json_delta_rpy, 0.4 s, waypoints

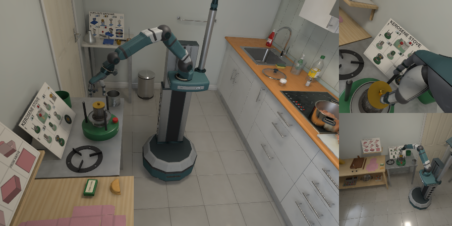R 384 -604 284, 19 4 -98, 20 -98 0, 39, tips 15 12 126, 16 84 128, 6 48 97. Base. Camera 1567 -424 1070, -77 18 -61, 15 98 10

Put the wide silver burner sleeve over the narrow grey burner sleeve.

{"arm": {"grip": 1.00, "thumb": {"thumb_x": 0.0, "thumb_y": -25.0, "thumb_z": -3.0}, "index": {"index_x": 7.3, "index_y": 21.6, "index_z": -3.6}, "middle": {"middle_x": 1.0, "middle_y": 59.0, "middle_z": 28.2}}, "base": {"forward": -0.1, "left": 0.0, "turn_left": 0.0}}
